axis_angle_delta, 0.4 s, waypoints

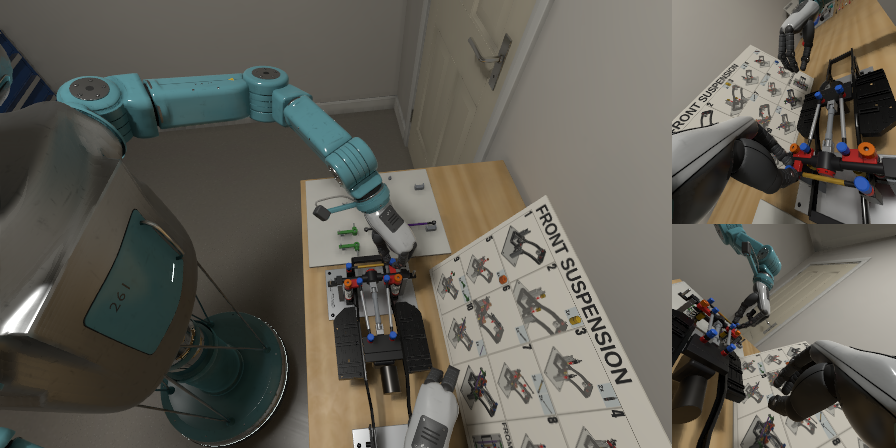R 631 -145 145, 35 45 -82, 29 79 55, 12, tips 15 33 124, 21 60 125, 4 60 125. L 573 91 119, 3 -3 -100, -78 62 -5, 0, tips 15 -37 124, 17 -57 125, 6 -44 64. Base. Camera 507 -228 732, -7 55 -83, 100 4 -6

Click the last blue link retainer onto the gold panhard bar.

right position: 0.0 0.0 0.0; gripper: 1.2; thumb: 0.0 0.0 -0.1; index: 0.0 0.0 0.0; middle: 0.0 0.0 0.0
left position: 0.0 0.0 -0.8; rotation: 0.55 0.84 0.02 0.1; thumb: 0.3 -2.1 -0.8; index: 0.3 2.0 -0.9; middle: 0.0 0.0 -0.1
